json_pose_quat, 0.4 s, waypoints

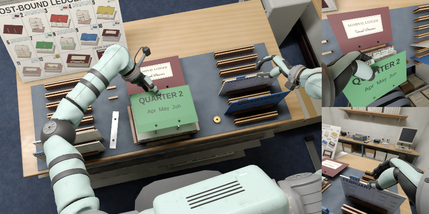R 436 -336 174, 14 61 -78, 99 -9 11, 14, tips 13 26 105, 18 52 105, 3 52 106. L 435 7 138, -75 -59 -30, -33 -6 94, 0, tips 17 -45 97, 19 -56 106, 1 -52 105. Base. Camera 57 90 1132, 32 -8 -95, -21 -98 1
{"right": {"position": [0.436, -0.336, 0.174], "rotation": [0.181, -0.684, -0.650, -0.277], "gripper": 0.014, "thumb": [0.013, 0.026, 0.105], "index": [0.018, 0.052, 0.105], "middle": [0.003, 0.052, 0.106]}, "left": {"position": [0.435, 0.007, 0.138], "rotation": [0.552, 0.695, -0.409, -0.212], "gripper": 0.000, "thumb": [0.017, -0.045, 0.097], "index": [0.019, -0.056, 0.106], "middle": [0.001, -0.052, 0.105]}, "base": [0.000, 0.000, 0.000]}

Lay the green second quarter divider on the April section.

{"right": {"position": [0.436, -0.337, 0.174], "rotation": [0.183, -0.685, -0.650, -0.275]}, "left": {"position": [0.431, 0.010, 0.135], "rotation": [0.583, 0.658, -0.438, -0.186], "thumb": [0.016, -0.051, 0.093], "index": [0.018, -0.051, 0.105], "middle": [0.002, -0.048, 0.103]}, "base": [0.000, 0.001, 0.000]}
